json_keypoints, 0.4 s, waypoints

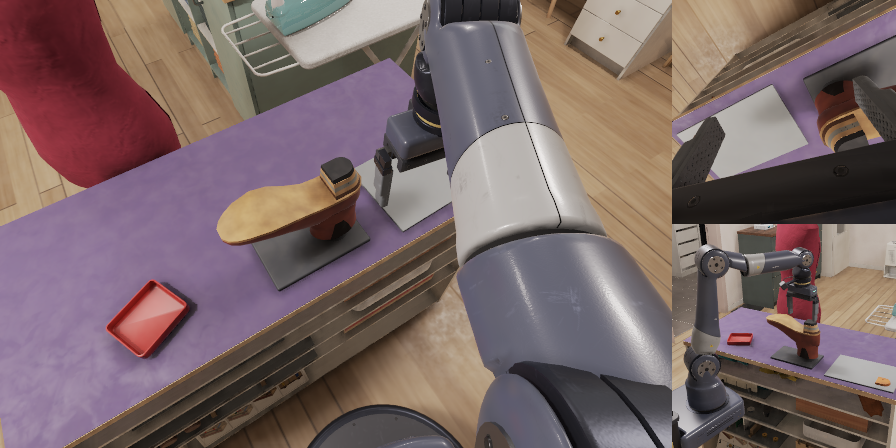R 442 -161 306, 0 0 -100, 0 100 0, 110. Base. Camera 187 57 731, 48 -17 -86, -37 -93 -2
{"arm": {"points": [441.7, -161.2, 425.9, 441.7, -226.3, 305.9, 441.7, -96.3, 305.9]}, "base": [0.0, 0.0, 0.000]}

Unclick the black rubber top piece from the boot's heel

{"arm": {"points": [440.7, -158.3, 426.5, 440.8, -223.6, 306.6, 440.8, -93.6, 306.3]}, "base": [5.5, -11.6, 0.017]}
